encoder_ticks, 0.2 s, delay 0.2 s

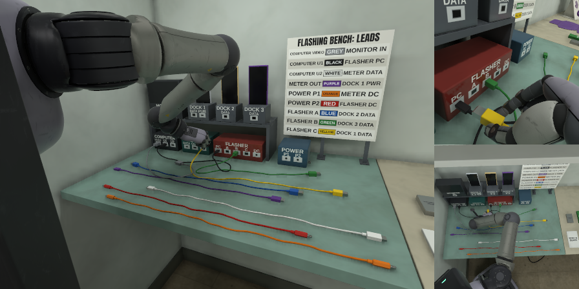R joints 93 53 52 104 44 92 12, 495 -335 78, 57 -26 -78, -42 -91 0, 4, tips 15 28 104, 14 51 105, 5 38 53, -8 36 47. Torso joints 810. Base. Camera -330 -268 362, 94 -13 -33, -16 -99 -5
3107,2649,2644,3228,2548,3100,2187,4,15,28,104,14,51,105,5,38,53,-8,36,47,810,0,0,2048

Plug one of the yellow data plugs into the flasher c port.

3109,2825,2598,3250,2484,3053,2179,0,15,35,102,14,44,102,5,38,53,-8,36,48,810,0,0,2048
